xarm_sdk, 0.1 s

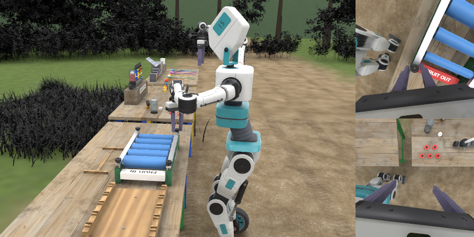R 309 -403 427, 0 0 -100, 0 -100 0, 128. L 341 215 117, 0 0 -100, 76 65 0, 37. Base. Camera -45 1922 721, 21 -93 -29, -97 -22 1
right.set_servo_cartesian([309.1, -403.0, 426.7, -180.0, 0.0, 0.0])
right.set_gripper_position(850)
left.set_servo_cartesian([341.4, 215.3, 116.6, -179.9, -0.1, 130.5])
left.set_gripper_position(243)
base.move(0.0, 0.0, 0.0)

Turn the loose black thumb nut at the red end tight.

left.set_servo_cartesian([341.4, 215.3, 116.7, -179.9, -0.1, 147.8])
